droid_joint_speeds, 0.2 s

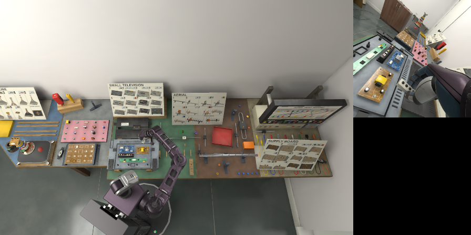R joints 75 0 -85 75 99 -62 -43, 427 193 915, 0 0 -100, -34 94 0, 11, tips 13 29 104, 20 52 105, 6 52 105, -9 36 47, -18 35 42. Torso joints 664. Base. Camera 56 -297 2472, 38 22 -90, 53 -85 1

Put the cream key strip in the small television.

[0.00, 0.01, 0.01, 0.00, 0.01, 0.00, -0.01, 1.00, 0.000, 0.000, 0.000, 0.000, 0.000, 0.000, 0.000, 0.000, 0.000, 0.000, 0.000, 0.000, 0.000, 0.000, 0.000, 0.000, -0.152, 0.226, 0.40]
